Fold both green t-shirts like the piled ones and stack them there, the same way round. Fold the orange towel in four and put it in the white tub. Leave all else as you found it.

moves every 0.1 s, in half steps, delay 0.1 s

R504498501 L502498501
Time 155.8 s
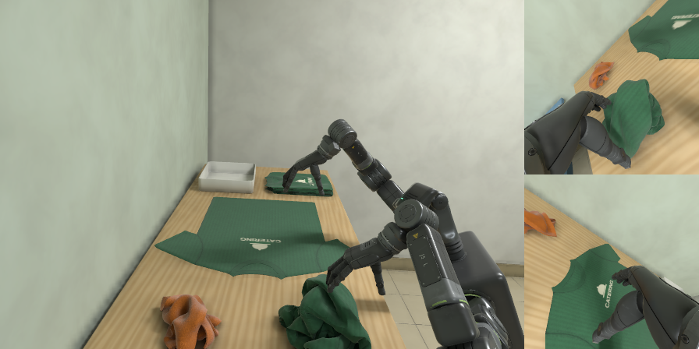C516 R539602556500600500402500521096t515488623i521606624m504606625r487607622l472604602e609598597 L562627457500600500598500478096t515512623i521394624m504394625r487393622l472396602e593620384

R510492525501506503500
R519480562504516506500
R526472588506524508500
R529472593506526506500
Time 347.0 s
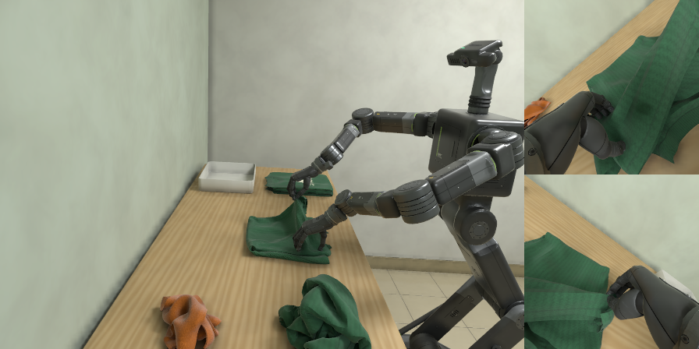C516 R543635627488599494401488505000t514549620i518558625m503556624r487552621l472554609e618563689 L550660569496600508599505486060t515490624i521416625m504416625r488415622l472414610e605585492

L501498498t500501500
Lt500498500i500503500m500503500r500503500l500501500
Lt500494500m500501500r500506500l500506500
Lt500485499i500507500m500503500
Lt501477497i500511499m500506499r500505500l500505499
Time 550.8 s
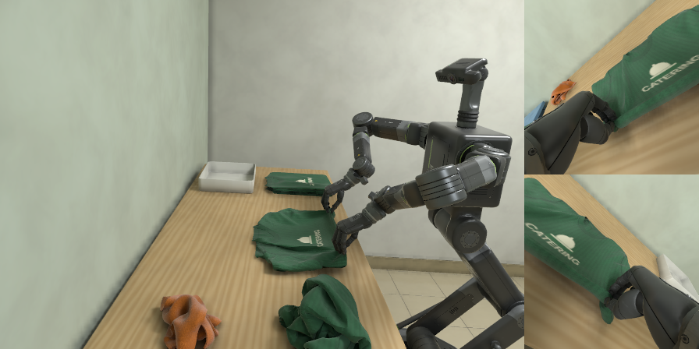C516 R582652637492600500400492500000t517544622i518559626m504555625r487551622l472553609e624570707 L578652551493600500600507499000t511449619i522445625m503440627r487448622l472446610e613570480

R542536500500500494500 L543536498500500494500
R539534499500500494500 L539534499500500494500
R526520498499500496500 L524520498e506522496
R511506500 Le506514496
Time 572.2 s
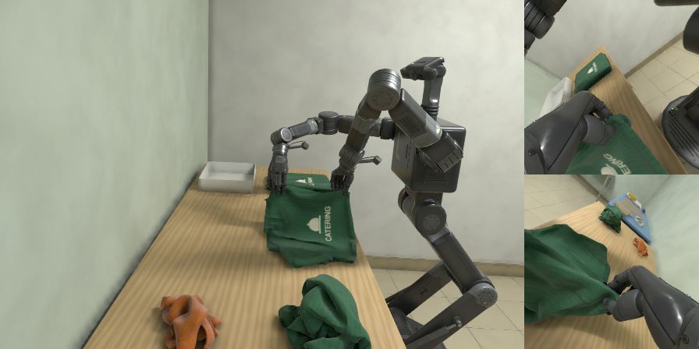C516 R526627627500600497491497400003t519541623i524560626m505559625r487555622l473555610e581569705 L589627624500600503499503400000t515455621i516438625m503441625r487445622l472444609e593518551

hold
hold
hold
hold
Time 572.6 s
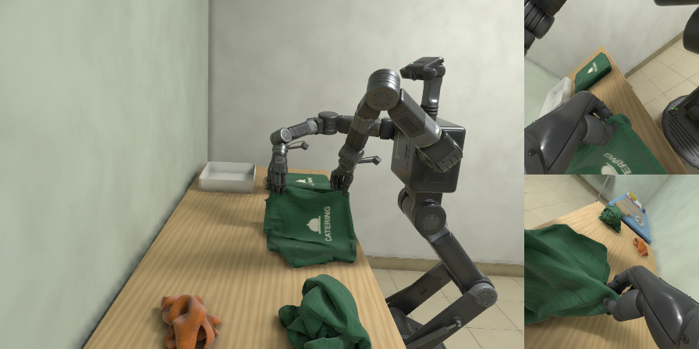C516 R526627627500600497491497400003t519541623i524560626m505559625r487555622l473554610e581569705 L589627624500600502499502400000t515455621i516438625m503441625r487445622l472444609e593518551

hold
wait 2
R502464501495500502500 L502464501506500502500e522480485
R502430501490500503500 L503430499510500501500e546460472
R503412503490500505500 L505414498511500500500i504523491e559452465
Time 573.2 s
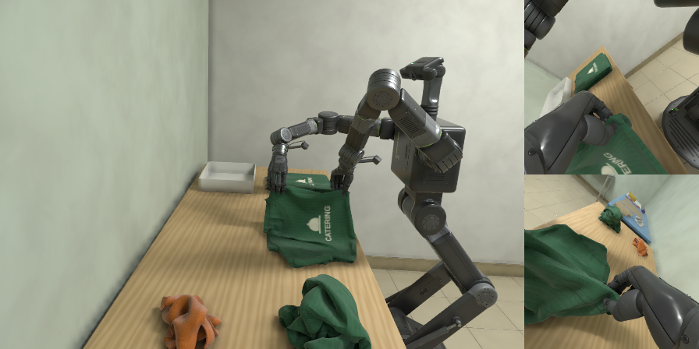C516 R526625627499600496491496400003t519541623i524560626m505559625r487555622l473554610e582569706 L589625624500600504498504400000t515455621i516438625m503441625r487445622l472444609e594517550

R506414502489500502500i495477490r500497499 L505414498511500500500m501510496e560458468
R501412503488500504500 L503414499511500500500e562464467
R499414502488500504500t501533482 L501414498511500498500t504472484l500501500e560470468
R501414503489500502500i491480491m500488494 L501414498513500498500i502524491
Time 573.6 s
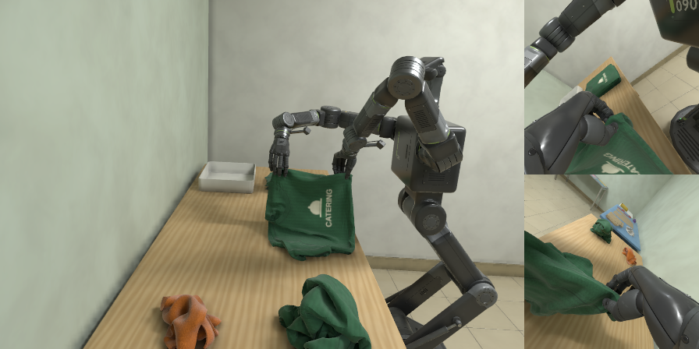C516 R526607627496599488491488401003t520540623i528558625m505560626r487554622l473554610e583562710 L589607624500599512498512401000t516455621i518438626m503441625r487445622l472444609e607508542

R501410503489500502500 L501412498513498500500r500501500
R502414501488500504500i493479490 L503416499513500500500e552486465
R502412501488500504500i502476490 L503414499513500500500t500470483m501511495r500502500l500501500e542500458
R501412503486502504500 L503414499513500498500t500469482i489518492m501512495e534510451
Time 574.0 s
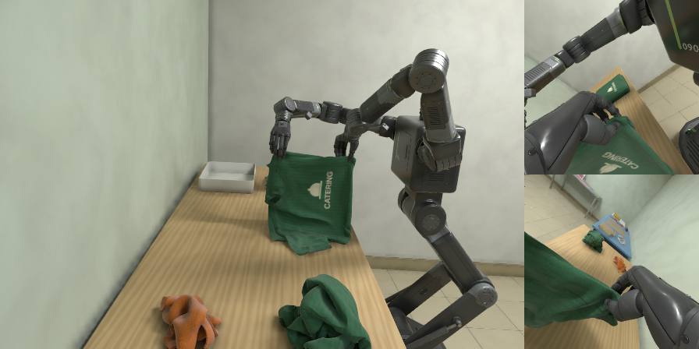C516 R526589627494598479492479403003t515541623i516560625m504558625r487553622l473554610e585557711 L589589623500598521499521402000t520456622i531443625m503441625r487446622l472444609e619503536

R501414503484502503500 L503414497515500499500i489518492e529518449
R503416503484500503500 L501414498517500500500t501469482i491520491l501501500e520524448
R501414504483500505500 L501414498517500500500i497523490e515528450
R503412503482500504500m500489495 L503414499517500500500r500501500e510530455
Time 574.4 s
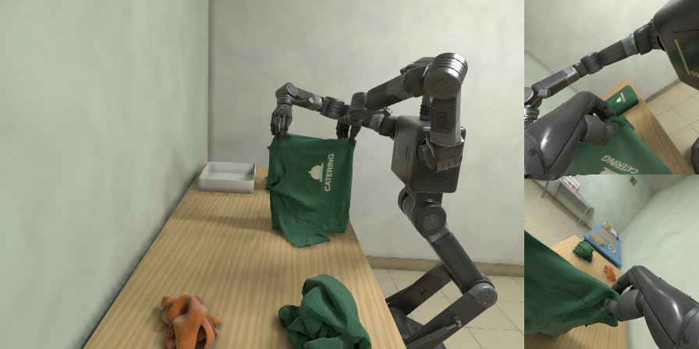C516 R526571627492595469492469405003t515541623i516560626m504558625r487553622l473554610e586553712 L589571623500595532499532405000t515455622i521440626m503442625r487447622l472445609e626506525

R503414503482502502500 L504414499517500500500e506532460
R503412503482502502500 L503416499517500500500t503469482e500530464
R501414503484502503500 L503416499517500500500l500501500e496530469
R501414503483500505500 L503414499517500500500i492520491e492530474
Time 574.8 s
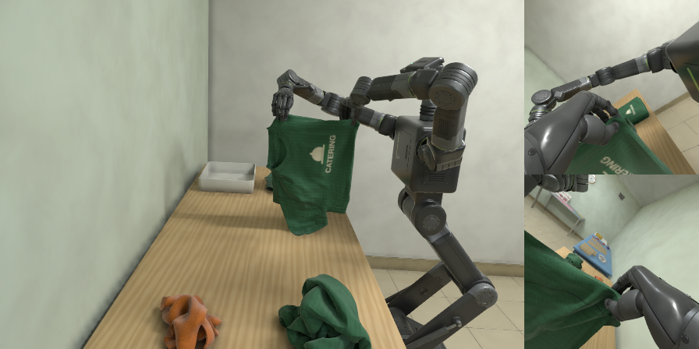C516 R525553627489590457492457410003t515542623i516560626m503558625r487553622l473554610e587548712 L589553623500590543499543410000t518456622i528442626m503442625r487448622l473446609e627513516

R503420503484500503500 L503420497517500500500e490528480
R503444503489500502500l500499500 L503444499513500500500e492518487
hold
hold
